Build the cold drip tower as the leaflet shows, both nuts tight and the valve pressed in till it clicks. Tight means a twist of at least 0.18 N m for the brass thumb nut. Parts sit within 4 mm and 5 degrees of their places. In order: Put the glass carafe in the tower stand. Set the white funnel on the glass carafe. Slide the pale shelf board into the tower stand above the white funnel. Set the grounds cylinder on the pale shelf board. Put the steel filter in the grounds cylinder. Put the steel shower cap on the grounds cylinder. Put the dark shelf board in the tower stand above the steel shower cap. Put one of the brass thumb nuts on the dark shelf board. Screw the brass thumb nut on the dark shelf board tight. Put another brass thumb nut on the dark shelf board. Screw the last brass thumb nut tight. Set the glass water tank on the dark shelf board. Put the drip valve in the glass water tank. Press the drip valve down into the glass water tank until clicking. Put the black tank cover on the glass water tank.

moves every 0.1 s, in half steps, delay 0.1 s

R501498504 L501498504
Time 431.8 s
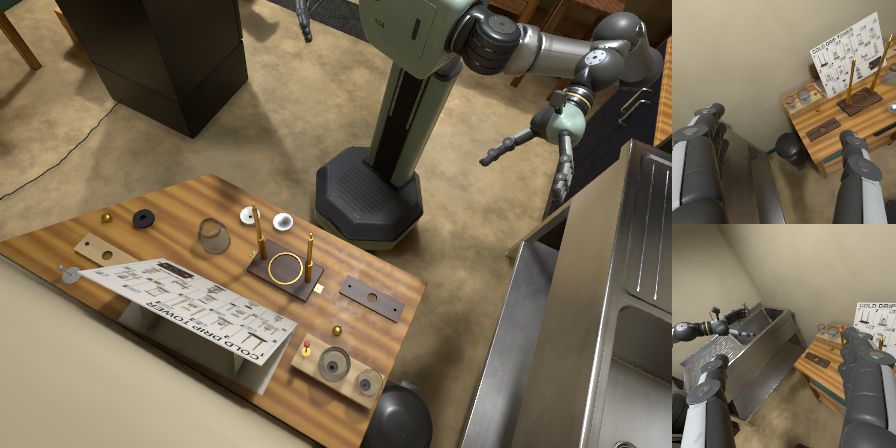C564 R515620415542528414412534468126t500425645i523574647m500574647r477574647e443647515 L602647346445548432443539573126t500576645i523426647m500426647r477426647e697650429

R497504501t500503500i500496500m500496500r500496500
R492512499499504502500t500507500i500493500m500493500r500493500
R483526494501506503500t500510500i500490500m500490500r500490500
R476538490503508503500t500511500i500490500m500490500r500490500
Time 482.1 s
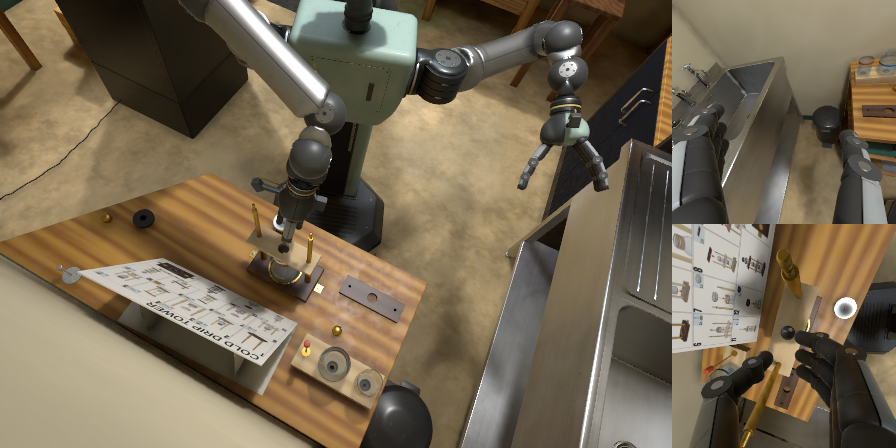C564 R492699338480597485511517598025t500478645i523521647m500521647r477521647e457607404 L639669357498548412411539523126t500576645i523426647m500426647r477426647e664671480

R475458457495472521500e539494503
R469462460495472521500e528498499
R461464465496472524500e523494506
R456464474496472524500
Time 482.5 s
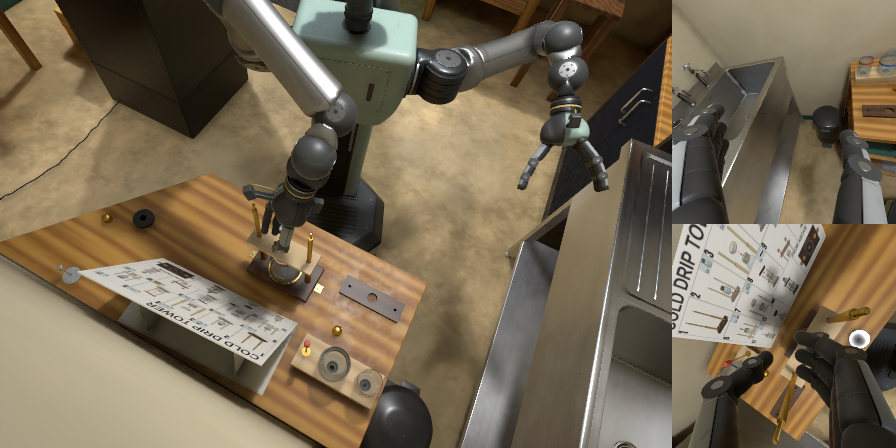C564 R486690329469592477487520597025t500478645i523521647m500521647r477521647e465604406 L639669357498548412411539523126t500576645i523426647m500426647r477426647e664671480

R450468480496474524500
R445474487498474525500e494496506
R442480495499474527500e485496506
R439488500501474528500e488492515
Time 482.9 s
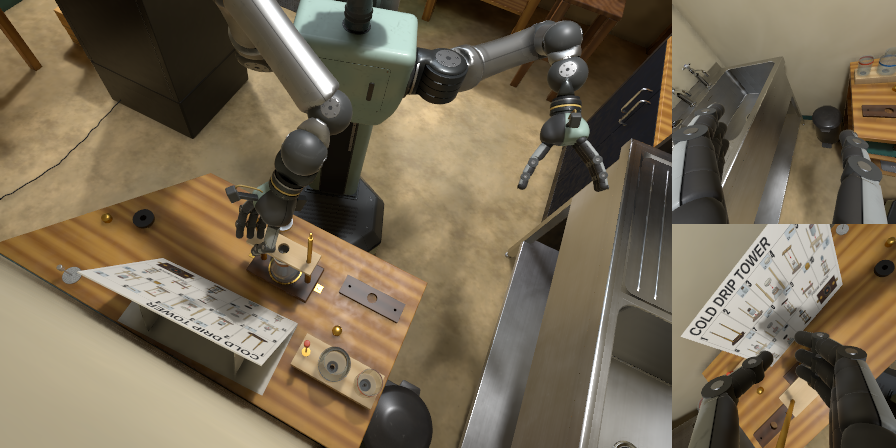C564 R476684324459586469466517593025t500478645i523521647m500521647r477521647e467602408 L639669357498548412411539523126t500576645i523426647m500426647r477426647e664671480

R440492507502478526500
R445496513500480525500e479494512
R451502515500482523500e469500504
R457506515502484520500e475500504
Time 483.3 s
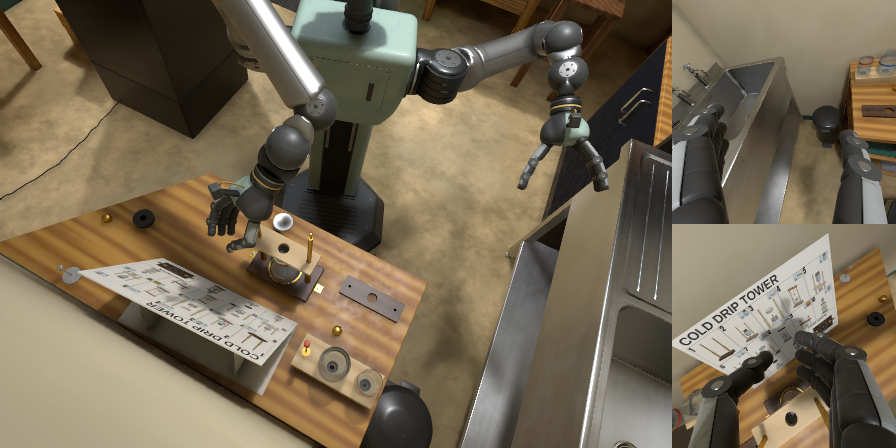C564 R462682325448576461446506584025t500478645i523521647m500521647r477521647e463601412 L639669357498548412411539523126t500576645i523426647m500426647r477426647e664671480

R464504513503488516500
R473502510502490513500
R482500509501494509500
R489500507501498504500
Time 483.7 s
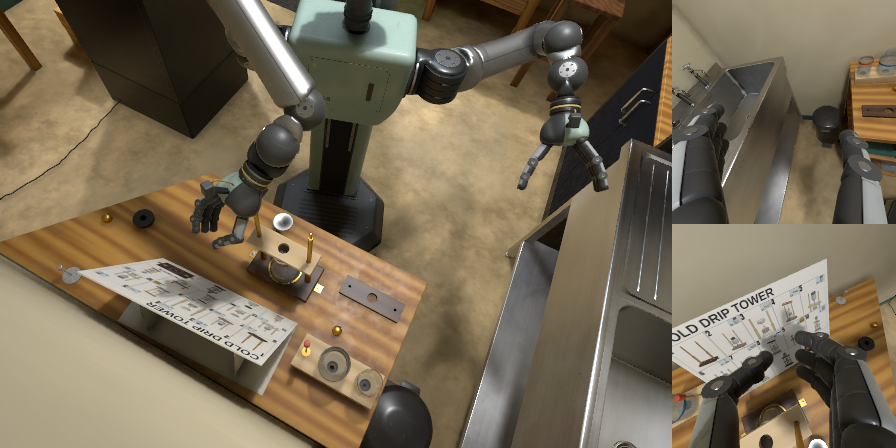C564 R455683327443570457438498579025t500478645i523521647m500521647r477521647e459600413 L639669357498548412411539523126t500576645i523426647m500426647r477426647e664671480

R492500504499498502500
hold
hold
hold
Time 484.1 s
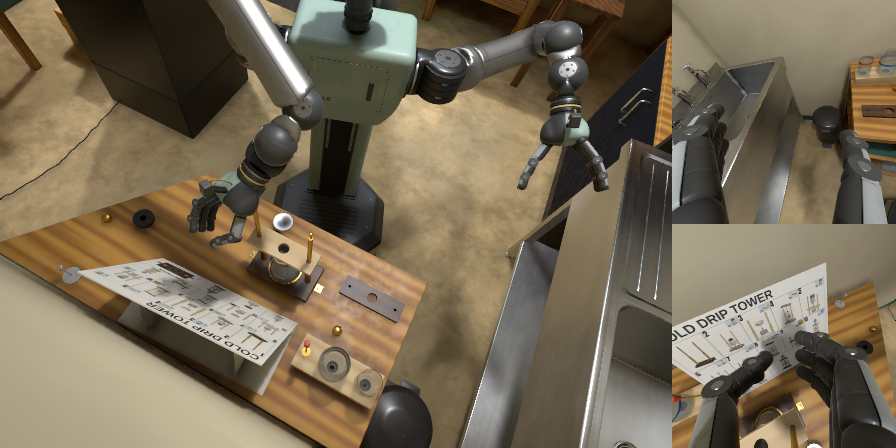C564 R454683328443569456437497578025t500478645i523521647m500521647r477521647e458600413 L639669357498548412411539523126t500576645i523426647m500426647r477426647e664671480

hold
L496498501
L492498493501504504500
L486498485499508508500
L481498474500510513500
L474498466501512515500
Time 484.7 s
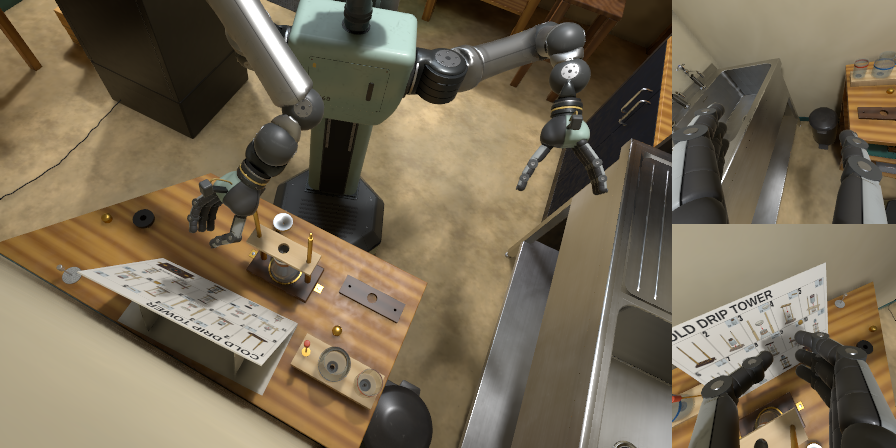C564 R454683328443569456437497578025t500478645i523521647m500521647r477521647e458600413 L638669355494548412410536526126t500576645i523426647m500426647r477426647e665672478

L466498457500516519500
L461500448500520523500e522508448
L457500441500522525500e520512435
L453502435501522528500e520508431
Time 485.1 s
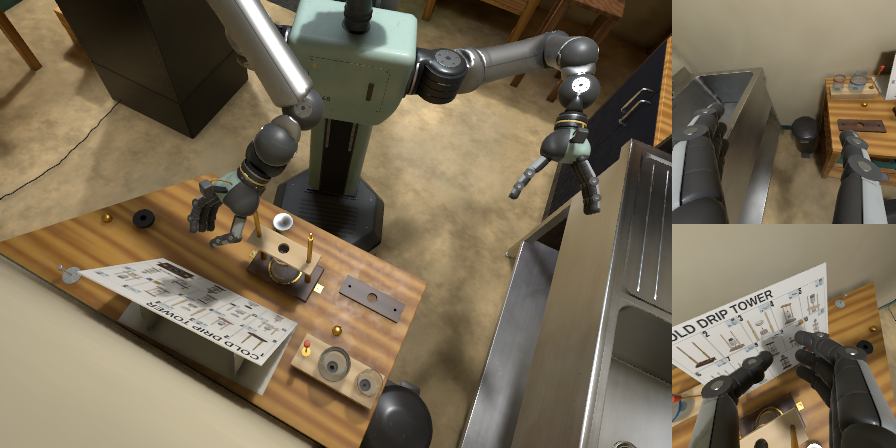C564 R454683328443569456437497578025t500478645i523521647m500521647r477521647e458600413 L631669345477547415410522537126t500576645i523426647m500426647r477426647e669672468

L447504427503524528500e517504419
L444508423505524529500e514500416
L440516418505524529500e510504408
L435518414505524529500e505500405
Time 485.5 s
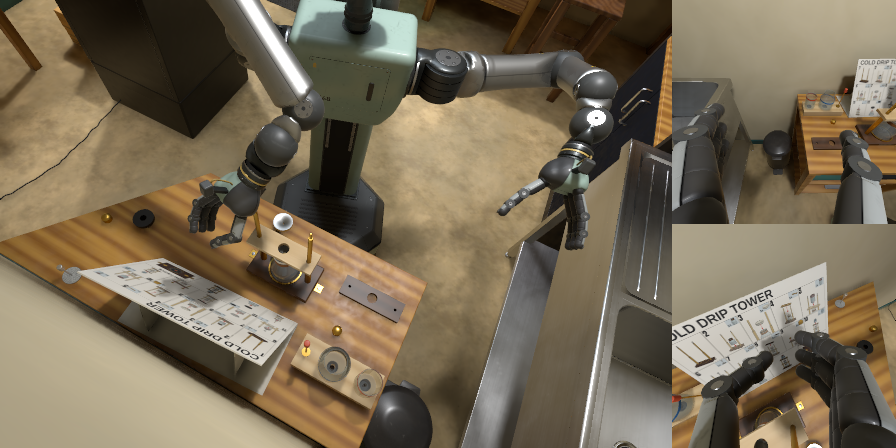C564 R454684328443569456437497578025t500478645i523521647m500521647r477521647e458600413 L619671329452541423415502553126t500576645i523426647m500426647r477426647e672673451

L431526413505522527500e499502398
L429538412509522524500
L428542414507520522500
L426554415509518518500
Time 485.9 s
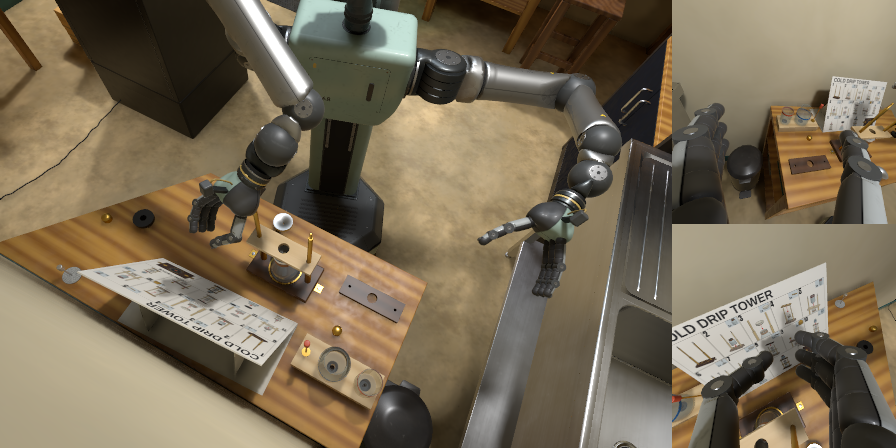C564 R454683328443569456437497578025t500478645i523521647m500521647r477521647e458600413 L604676310432534435428483567126t500576645i523426647m500426647r477426647e672673429

Re503502497 L424560419508518513500e470494392
L425566423506518508500e462490396
L427566430503516503500e457486403
L429574437503514499500e447490403
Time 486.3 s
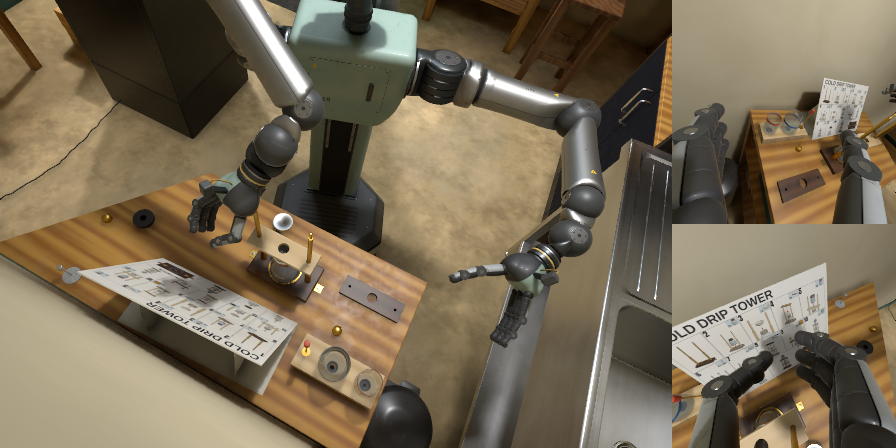C564 R454684328443569456437497578025t500478645i523521647m500521647r477521647e458600414 L588689291420530448441471575126t500576645i523426647m500426647r477426647e666671406

L434570446502514494500e444488411
L438570453499514491500e441486418
L445560458496514488500e439488426
L451556464494514485500e434486428
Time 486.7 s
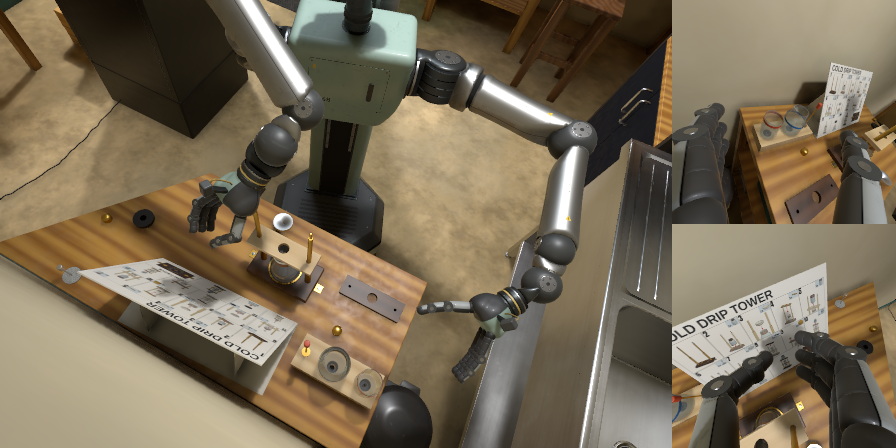C564 R454684328443569456437497578025t500478645i523521647m500521647r477521647e458600414 L573706279415533459449472581126t500576645i523426647m500426647r477426647e654668386

L455550470493514485500e436486440
L460540476491514484500e437488444
L465532479491516482500e437490451
L468524483491516482500e438488459
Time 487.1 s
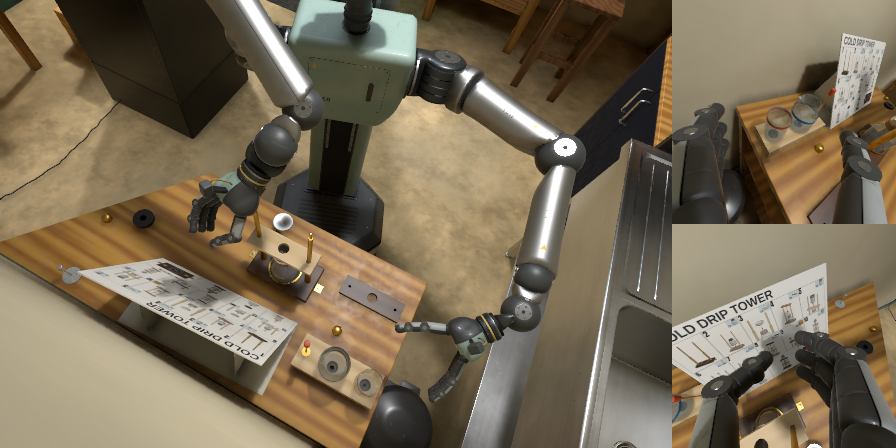C564 R454683328443569456437497578025t500478645i523521647m500521647r477521647e458600414 L563718271415541467457481588126t500576645i523426647m500426647r477426647e640665373

L474518485489514483500e445492464
L477512488489512483500e451492470
L480508491492510487500e455492478
L481502493493510489500
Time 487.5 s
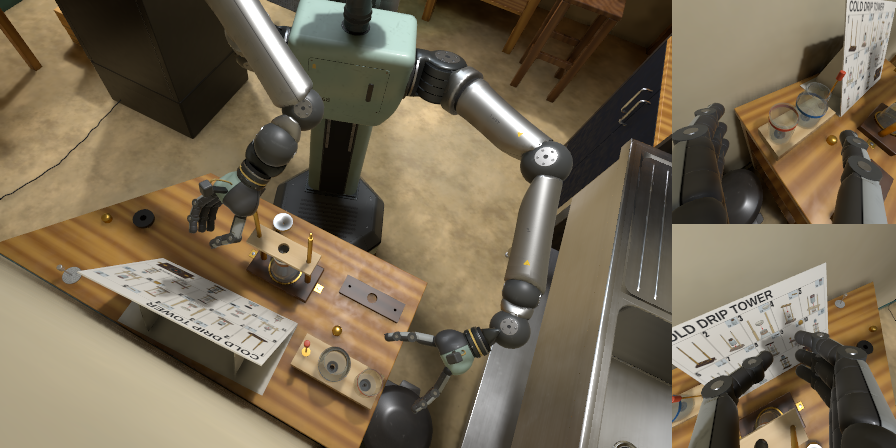C564 R454683328443569456437497578025t500478645i523521647m500521647r477521647e458600414 L558722268417548473465492593126t500576645i523426647m500426647r477426647e629662366

L487500495493508491500
L490500499496506494500
L494498500498504495500
L497498501
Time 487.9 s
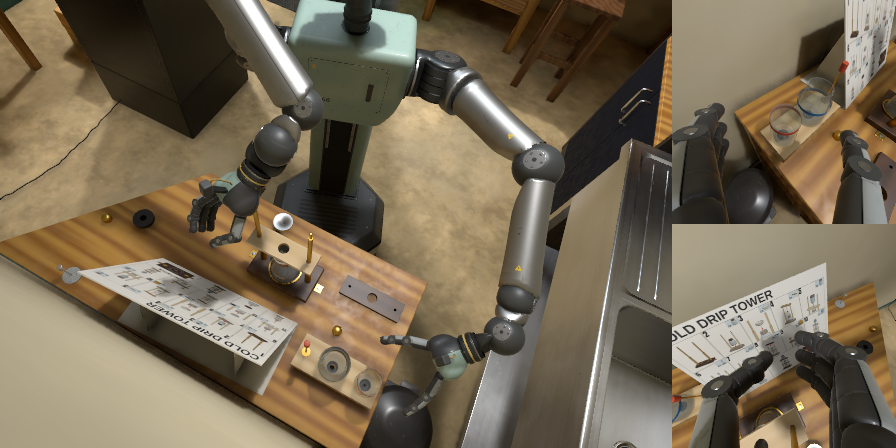C564 R454683328443569456437497578025t500478645i523521647m500521647r477521647e458600414 L555724266419554476471499596126t500576645i523426647m500426647r477426647e623661363

hold
hold
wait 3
L496496505
L495494507
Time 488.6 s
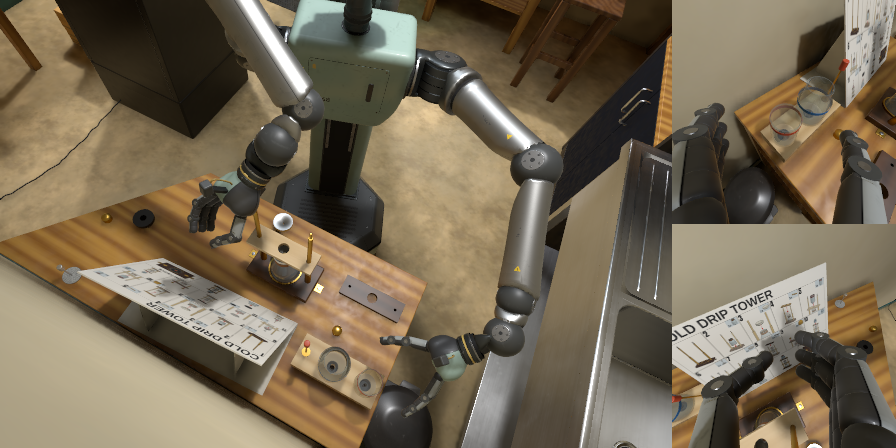C564 R454683328443569456437497578025t500478645i523521647m500521647r477521647e458600414 L555724266420555476472500596126t500576645i523426647m500426647r477426647e623661362

hold
hold
L499498502
Lt500499500i500501500m500501500r500501500
L499504504t500495500i500505500m500505500r500505500
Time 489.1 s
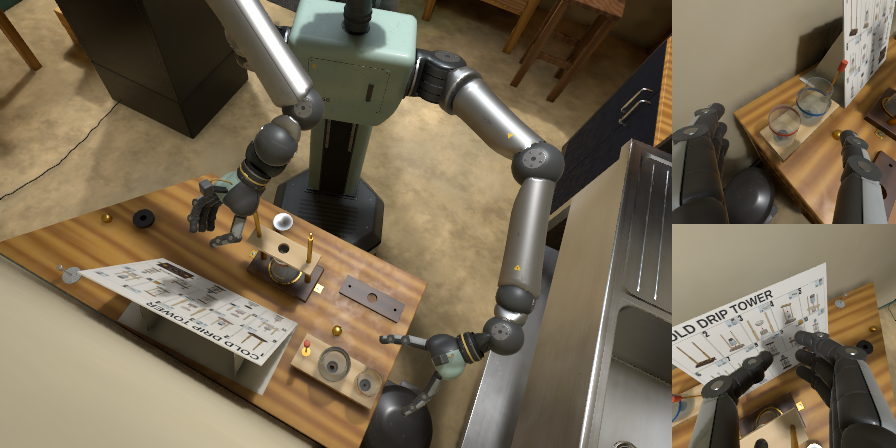C564 R454683328443569456437497578025t500478645i523521647m500521647r477521647e458600414 L554723266420555476472500596126t500576645i523426647m500426647r477426647e623660363

L499514504t500492500i500508500m500508500r500508500
L499526502t500490500i500510500m500510500r500510500
L497536501t500490500i500510500m500510500r500510500
L497540503t500491500i500510500m500510500r500510500
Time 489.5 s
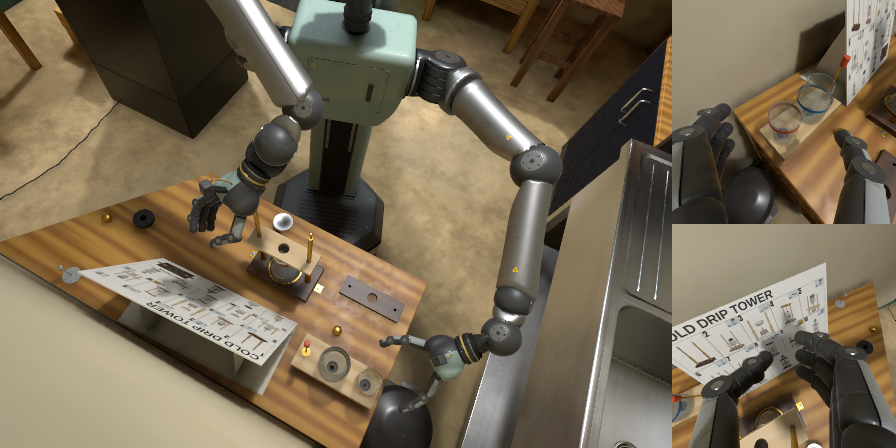C564 R454683328443569456437497578025t500478645i523521647m500521647r477521647e458600414 L554727266420555476472500596116t500568645i523434647m500434647r477434647e623662362

L499536504t500493500i500511500m500511500r500511500
L499526504t500494500i500511500m500511500r500511500
L499514504t500494500i500511500m500511500r500511500
L499504504t500493500i500504500m500504500r500504500
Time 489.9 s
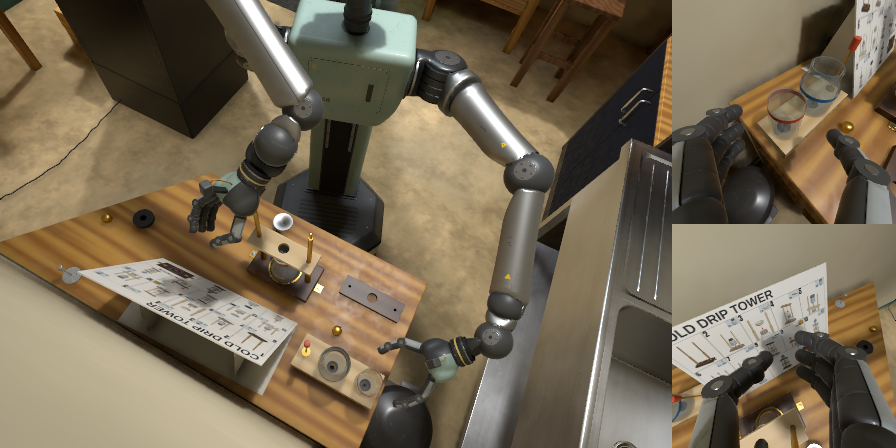C564 R454683328443569456437497578025t500478645i523521647m500521647r477521647e458600414 L554735266420555477472500596094t500559646i523447647m500447647r477447647e621667361

Lt500492499i500504500m500504500r500504500
Lt500491499
Lt500496500i500504500m500504500r500504500
Lt500502500i500500499m500500499r500500499
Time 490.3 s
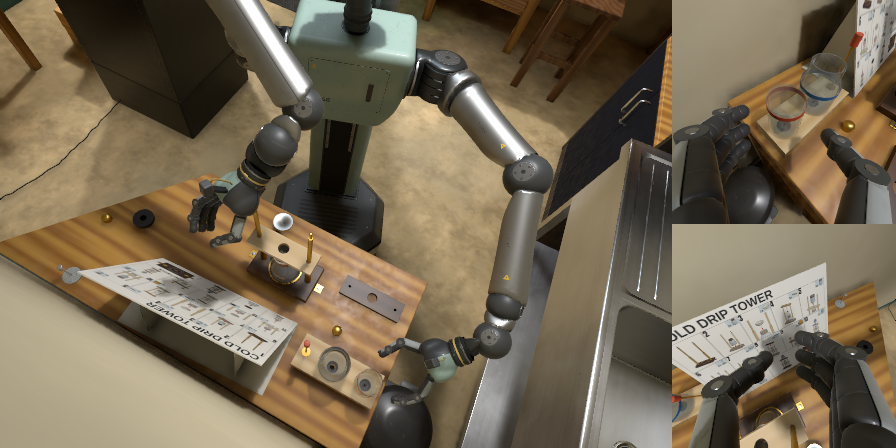C564 R454683328443569456437497578025t500478645i523521647m500521647r477521647e458600414 L554736266420555476472500596081t500551645i523453647m500453647r477453647e621668361

Lt500500499i500501500m500501500r500501500
L497498501t500498500
L491502501t500484499i500508500m500508500r500508500
L481506500t500499500i500501500m500501500r500501500
L468514495t500499500i500499500m500499500r500499500
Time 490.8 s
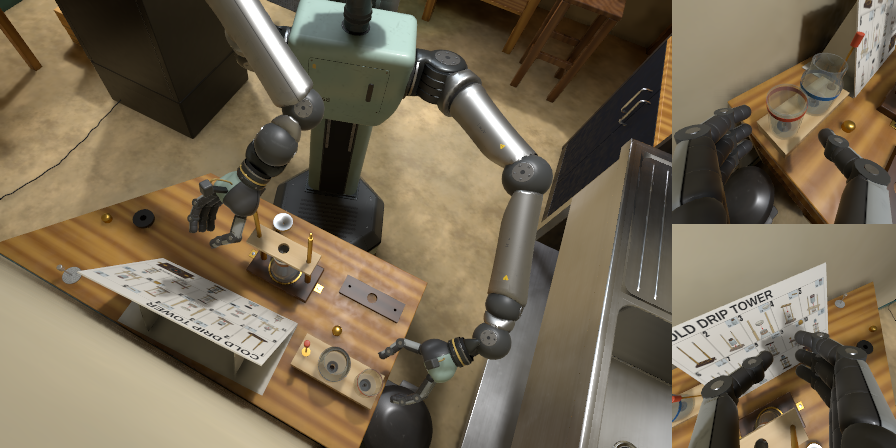C564 R454683328443569456437497578025t500478645i523521647m500521647r477521647e458600414 L554736266420555477472500596074t500548645i523456647m500456647r477456647e621668361

L458520494
L458522494
L467518493t500501500
R499498504 L476512496
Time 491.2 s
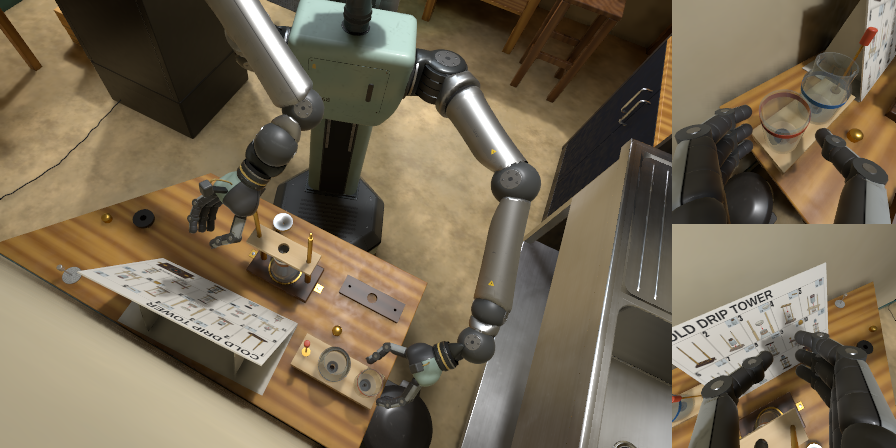C564 R454684328443569456437497578025t500478645i523521647m500521647r477521647e458600414 L546741265420555477472500596073t500546645i523455647m500455647r477455647e615672358

L485506499
L493502502
hold
hold
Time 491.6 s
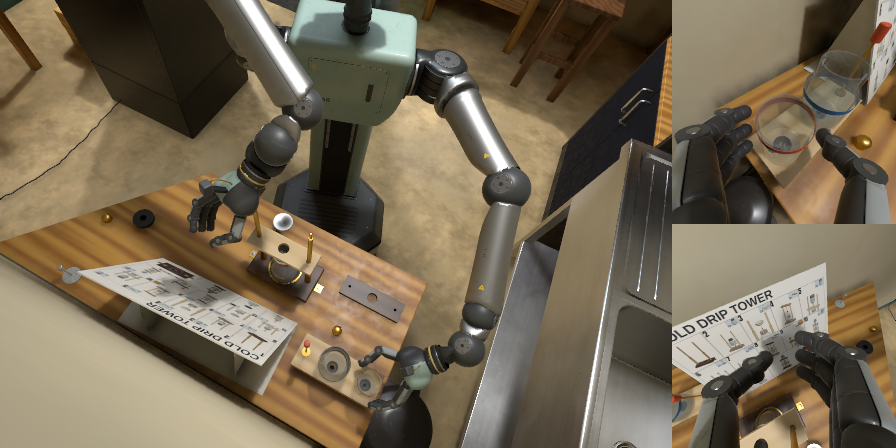C564 R454683328443569456437497578025t500478645i523521647m500521647r477521647e458600414 L543743263420555477472500596074t500547645i523455647m500455647r477455647e612675357

hold
Lt500497500i500503500m500503500r500503500
L499498502498500499500t500494500i500506500m500506500r500506500
Lt500490500i500509500m500509500r500509500
Lt500489500i500511500m500511500r500511500
Lt500498500i500501500m500501500r500501500
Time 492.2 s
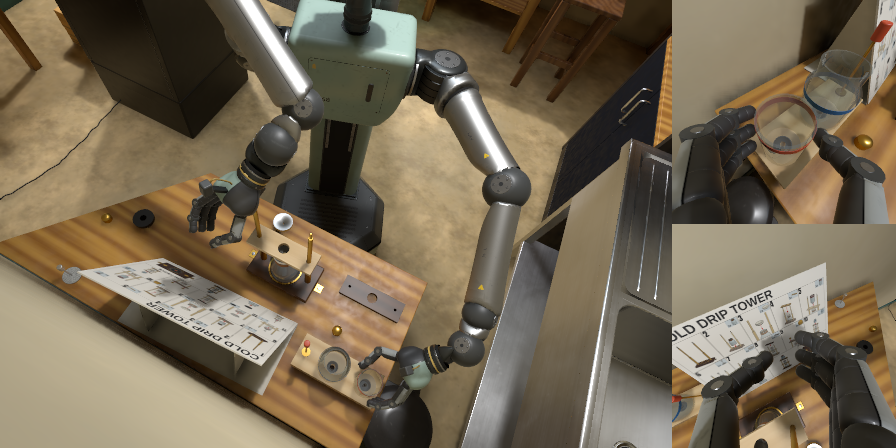C564 R454683328443569456437497578025t500478645i523521647m500521647r477521647e458600414 L543743263420555476472501596061t500540645i523462647m500462647r477462647e612675357

L499496504502498501500t500492499i500504500m500504500r500504500
Lt500487498i500506499m500507499r500506499
L499496502500500500500t500482496i500510498m500510498r500510498
Lt500485497
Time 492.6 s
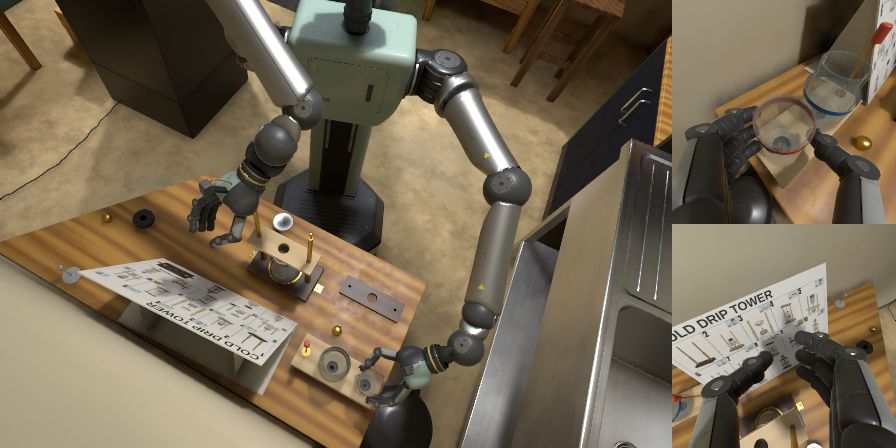C564 R454683328443569456437497578025t500478645i523521647m500521647r477521647e458600414 L543743264420555476471500596053t500535645i523466647m500464647r477466647e612675357

Lt500484496i500509499m500512498r500509499
hold
L499486504
L499474504
L498456506500496500500
